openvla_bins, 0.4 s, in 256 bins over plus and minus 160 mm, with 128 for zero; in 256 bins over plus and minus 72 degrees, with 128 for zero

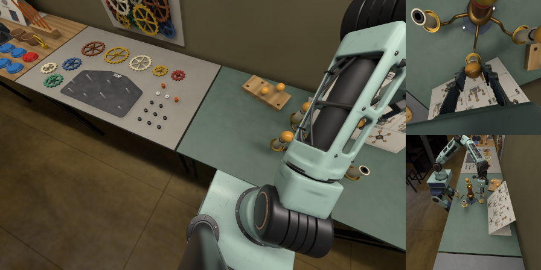R 606 -54 582, 0 43 90, -80 -54 26, 42. Base. Camera 683, 0 -44 -90

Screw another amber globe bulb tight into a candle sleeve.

128 128 128 128 156 186 70 128 128 128
